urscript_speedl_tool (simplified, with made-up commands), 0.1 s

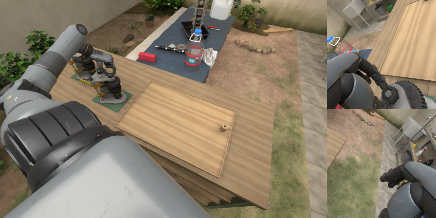R 576 388 -15, 0 100 0, 68 0 73, 96, tips 17 -13 122, 29 106 123, 6 107 125, -18 107 121. L -293 513 617, 1 100 0, -95 1 -33, 6, tips 14 -31 123, 25 -62 124, 6 -45 64, -13 -42 57. Base. Head 43 54. Camera 720, 0 81 59, 100 0 0

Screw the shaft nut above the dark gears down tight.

right: speedl(in_tool([0.000, 0.000, 0.000, 0.00, 0.00, 0.00]), a=5)
right: rq_move(0)
right: set_thumb([0.000, 0.000, 0.000])
right: set_index([0.000, 0.000, 0.000])
right: set_middle([0.000, 0.000, 0.000])
right: set_ring([0.000, 0.000, 0.000])
left: speedl(in_tool([0.003, -0.007, -0.003, 0.00, 0.04, 0.84]), a=5)
left: rq_move(255)
left: set_thumb([-0.013, 0.046, 0.015])
left: set_index([0.004, -0.034, 0.015])
left: set_middle([0.000, 0.000, 0.000])
left: set_ring([-0.001, -0.010, -0.009])
set_base([0.000, 0.000, 0.00])
set_head([0.00, 0.00])
